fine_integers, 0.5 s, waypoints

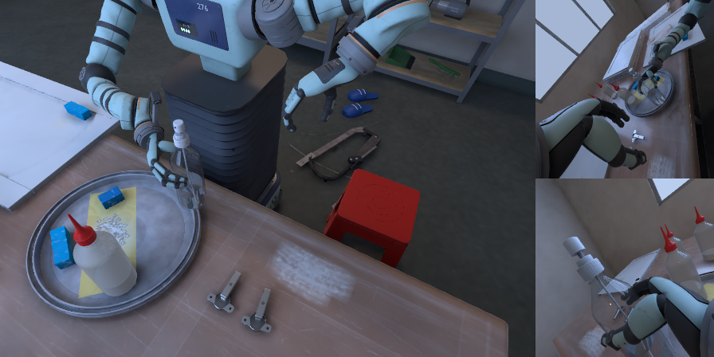R 469 227 183, -21 95 -22, 98 22 -1, 56, tips 13 4 105, 18 72 105, 4 73 105. L 372 437 337, 0 -1 -100, -76 65 -1, 50, tips 13 -8 105, 20 -71 105, 5 -71 105. Camera 791 563 679, -59 -27 -76, -47 88 5
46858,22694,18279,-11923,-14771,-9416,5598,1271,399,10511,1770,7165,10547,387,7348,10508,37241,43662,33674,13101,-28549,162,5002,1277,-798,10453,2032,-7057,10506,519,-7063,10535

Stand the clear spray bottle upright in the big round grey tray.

52975,16618,14904,-12903,-14118,-10161,4094,1370,2473,10493,1682,5618,10359,353,6641,10419,37261,43708,33637,13102,-28531,57,4991,1302,-844,10454,2028,-7064,10503,524,-7084,10538
